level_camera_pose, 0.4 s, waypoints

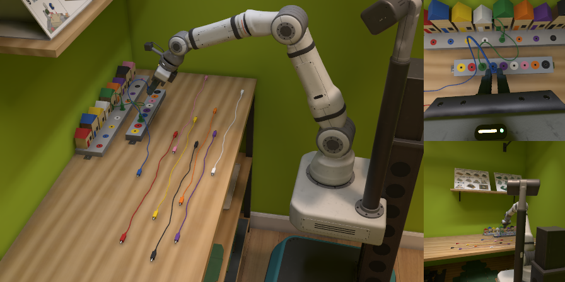R -225 945 1677, -52 84 12, 16 -5 99, 10. Base. Camera 1080, -1 57 82, 100 1 0
R444736669448584512516495599010 B500500500

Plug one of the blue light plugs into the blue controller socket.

R438752670444582512520500598000
